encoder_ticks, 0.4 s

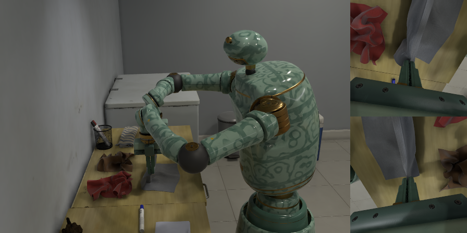R joints 103 23 -89 100 123 -110 23, 512 -67 838, 0 -1 -100, 100 -1 0, 2. L joints 91 32 -74 102 124 -125 20, 528 133 837, -1 0 -100, -100 1 1, 2. Torso joints 185. Base. Camera 476 1404 1482, -3 -94 -33, -100 4 -3
3223,2315,1033,3185,3448,793,2310,2,3086,2414,1211,3207,3456,623,2277,2,185,0,0,2048

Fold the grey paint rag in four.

3201,2327,1016,3247,3413,817,2350,0,3045,2435,1212,3271,3426,632,2308,0,184,0,0,2048
